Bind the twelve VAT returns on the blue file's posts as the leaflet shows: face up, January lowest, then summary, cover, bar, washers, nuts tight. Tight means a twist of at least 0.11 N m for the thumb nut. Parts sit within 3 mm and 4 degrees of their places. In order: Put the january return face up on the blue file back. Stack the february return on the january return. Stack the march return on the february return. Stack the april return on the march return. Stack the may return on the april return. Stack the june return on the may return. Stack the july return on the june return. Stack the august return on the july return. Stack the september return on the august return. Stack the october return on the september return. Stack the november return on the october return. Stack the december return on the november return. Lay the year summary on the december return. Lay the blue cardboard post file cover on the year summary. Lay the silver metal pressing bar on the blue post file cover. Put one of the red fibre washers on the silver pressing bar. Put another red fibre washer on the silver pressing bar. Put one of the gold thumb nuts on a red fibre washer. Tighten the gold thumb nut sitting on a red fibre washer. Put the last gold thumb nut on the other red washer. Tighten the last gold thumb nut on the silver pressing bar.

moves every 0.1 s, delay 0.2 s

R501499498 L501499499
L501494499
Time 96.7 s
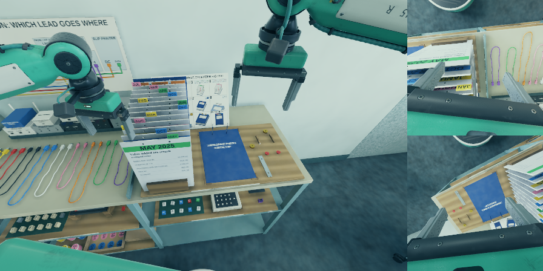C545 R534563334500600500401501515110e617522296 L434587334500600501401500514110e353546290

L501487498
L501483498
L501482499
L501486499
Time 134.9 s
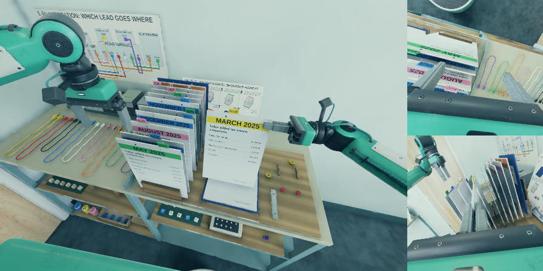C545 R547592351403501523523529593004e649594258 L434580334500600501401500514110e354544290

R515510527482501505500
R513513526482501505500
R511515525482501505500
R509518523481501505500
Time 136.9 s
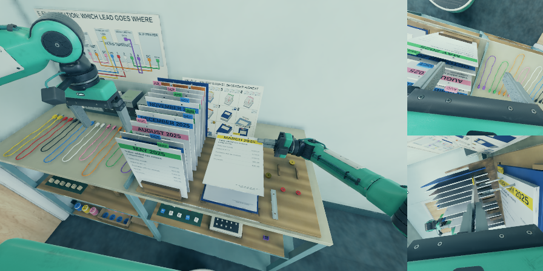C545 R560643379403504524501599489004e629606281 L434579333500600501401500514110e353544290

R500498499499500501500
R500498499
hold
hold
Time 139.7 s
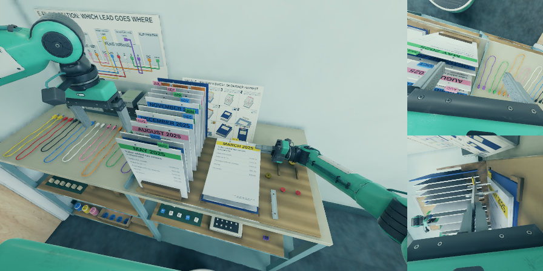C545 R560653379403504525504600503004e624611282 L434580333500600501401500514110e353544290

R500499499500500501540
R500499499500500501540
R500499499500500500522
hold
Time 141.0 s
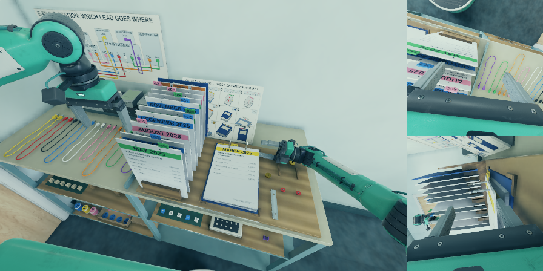C545 R566653377403504525504600503079e626610281 L434580333500600501401500515110e353544290

R505491498503500500500
R502482498506500499489
R502471497510500497500
R495466497514499496494
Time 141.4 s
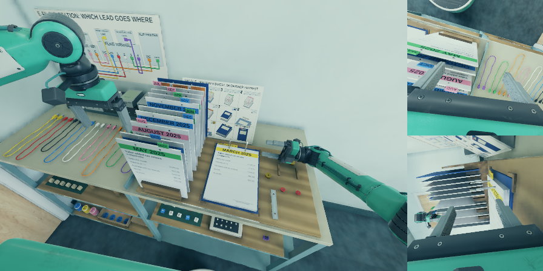C545 R569650377403503525505600506066e628609279 L434580333500600501401500514110e353544290

R484468498516499496500e507490499
R475473499517499496495e503494501
R471475500518500496500e500498502
R469476500518500496495
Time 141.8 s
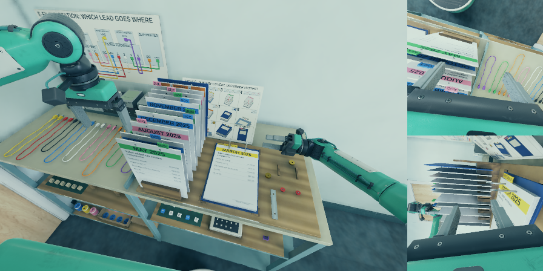C545 R565637376403503525510596527053e633605277 L434580333500600501401500514110e353544291

R470475499517500496500
R470475498517499496494
R470475499518499496500
R470476500518500496495
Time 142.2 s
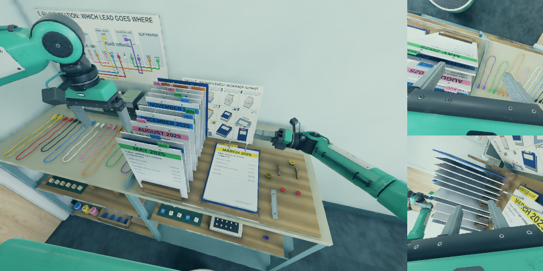C545 R551627376403503525516584552042e634604277 L434580333500600501401500515110e353544290

R470476499518500496500
R470475498518499496495
R469476498517499496500
R470476499517500496495
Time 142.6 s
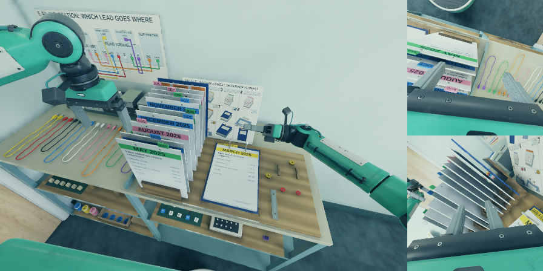C545 R538616376403502525520566573032e632604279 L434580333500600501401500514110e353544290

R470475500518500496500e490497513
R470475499518499496495e489496515
R471476499517499496500e488497514
R470476499517500496495e487496515
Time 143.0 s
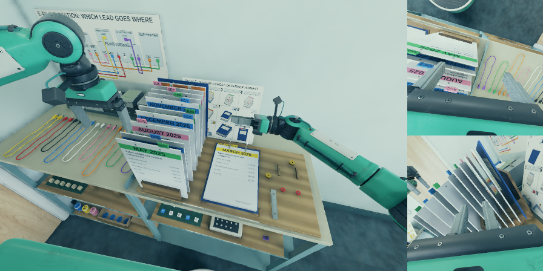C545 R525606377403501524523543588022e628603284 L434580333500600501401500515110e353544290

R470476499518500496500
R469479499517500496500
R469484502516500497500
R473491503512500497500
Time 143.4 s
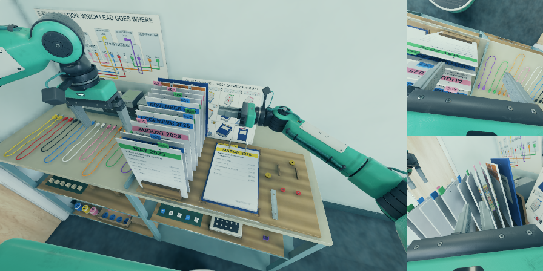C545 R511596377403501524524516596017e623601290 L434580333500600501401500515110e354544290

R481496502507500498500
R490498501504500499497
R497499499
hold
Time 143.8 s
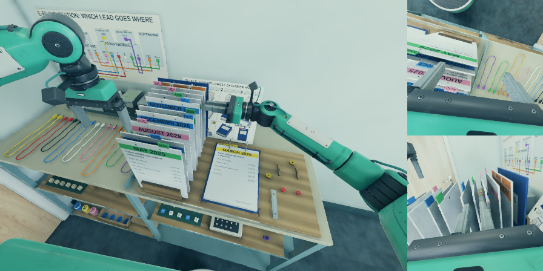C545 R501593378403501524524501597016e616601296 L434580333500600501401500514110e354544290

hold
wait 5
R502499499
hold
hold
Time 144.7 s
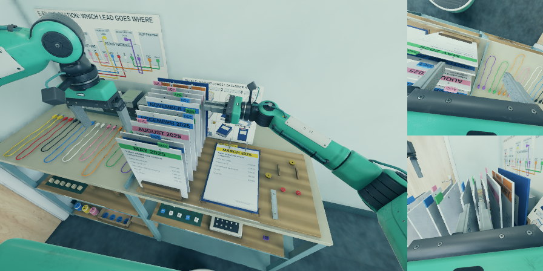C545 R500593378403501524524500597014e615601296 L434580333500600501401500515110e354544290

hold
R497499499
R491500501
R485499503
R482499504
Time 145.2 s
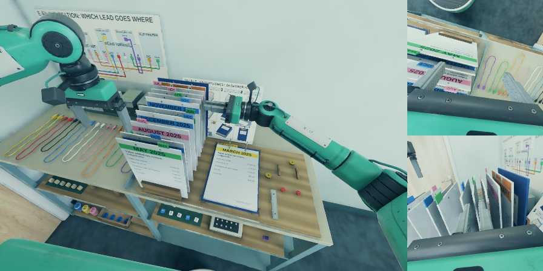C545 R500593378403501524524500597014e615601297 L434580333500600501401500514110e354544290

R484499503
R489499501
R495498499
R500499499
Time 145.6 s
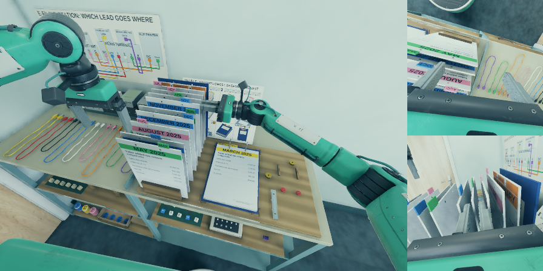C545 R493593380403501524524500597014e609602300 L434580333500600501401500514110e354544290

hold
R501499499500500500486
hold
R501499498
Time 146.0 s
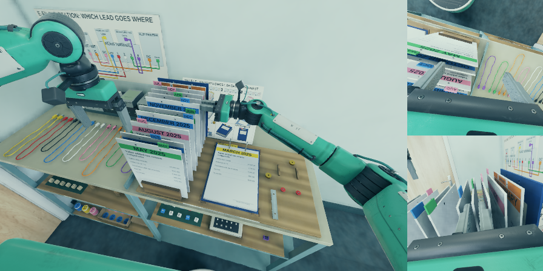C545 R491593381403501524524500597014e608601301 L434580333500600501401500515110e354544290

hold
R501498498
R503491498
R506482497
R513471495
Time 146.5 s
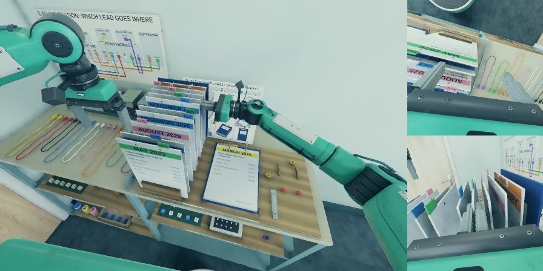C545 R491593380403501524524500597004e608601301 L434580333500600501401500515110e354544290

R521465493501499502500
R533466491e524483491
R544474488e530486484
R551484486e532496476
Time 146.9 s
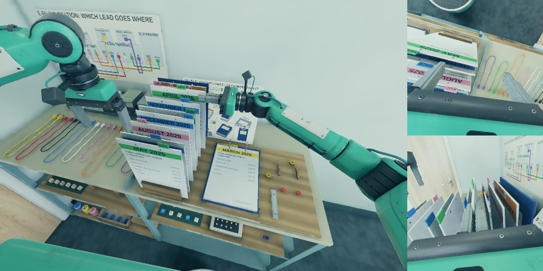C545 R496583379403501523523500597004e614595300 L434580333500600501401500515110e354544290

R553494485
R554498486
R554499486
R554499486
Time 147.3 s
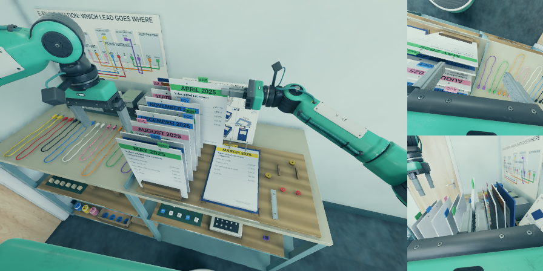C545 R517576374403501523523500597004e628591291 L434580333500600501401500515110e353544290

R552499487500500501500
R545500494496500502500
R536501504491500503500e508495491
R525503513486501504500
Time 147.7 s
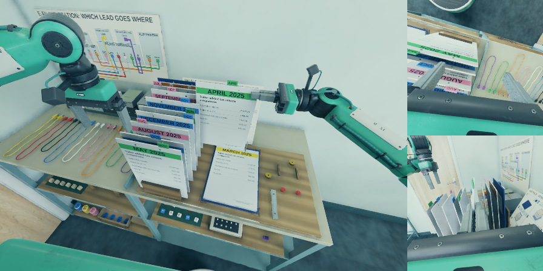C545 R540576369403501523523500597004e640591277 L434580333500600501401500515110e353544290

R516504519483501505500
R512506519482501505500
R512508518482501505500
R513511517482501505500
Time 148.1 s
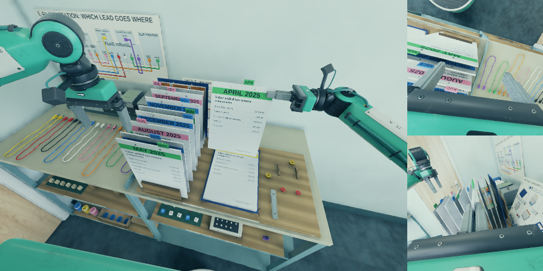C545 R552577374403501523523521595004e641589276 L434580334500600501401500514110e353544290

R513513516482501505500
R511517515482501505500
R509520514482501505500
R508523512482501505500
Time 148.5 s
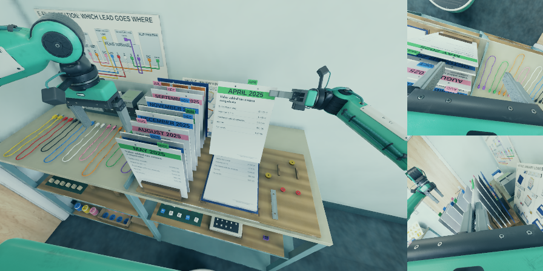C545 R558583382403501524521548585004e639588280 L434580333500600501401500515110e353544290

R506525510482500505500
R504527508482500505500
R503529506482501504500
R502531504482501504500e492504507
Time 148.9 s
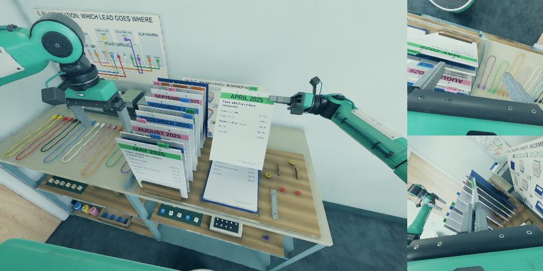C545 R561593388403501524518571568004e635590284 L434580333500600501401500515110e353544290

R501532501481501505500e492506506
R500534498481501505500
R499537495482500505500
R500537493482500505500
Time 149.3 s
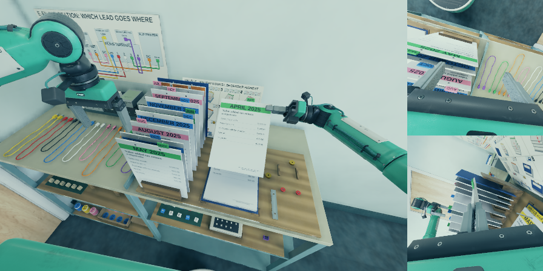C545 R562607390403502524513588545004e632592286 L434580333500600501401500515110e353544290

R499538490481500505500
R498539487481501505500
R496538484482501505500
R497537482482500504500
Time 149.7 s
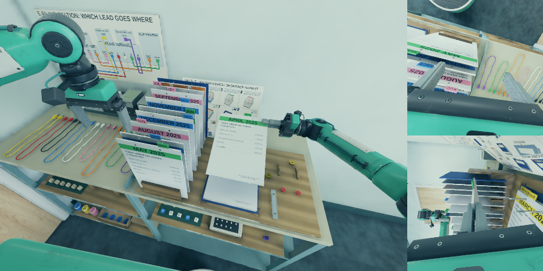C545 R562624387403503524507598519004e629598285 L434580333500600501401500515110e353544290

R497533483484500504500
R498524488489500503500
R498515492493500502500
R499505496
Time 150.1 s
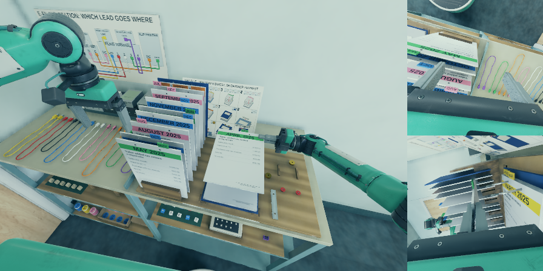C545 R561640381403503524501600493004e629605282 L434580333500600501401500514110e353544290

R500500498498500501500
hold
hold
hold
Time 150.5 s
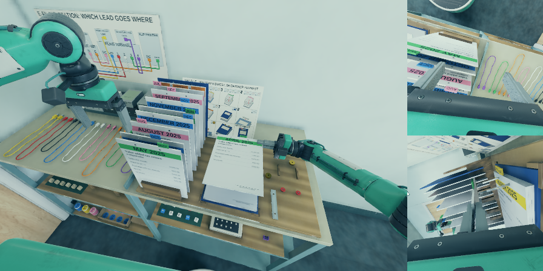C545 R560645379403504524500599487004e628606282 L434580333500600501401500514110e353544290

hold
hold
R499498498
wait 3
R500501499
R500504500
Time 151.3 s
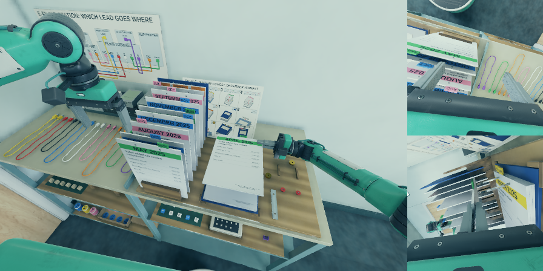C545 R560645379403504524500599486004e628606282 L434580333500600501401500515110e353544290

R500507500
R500508499
R500509499
R500509500
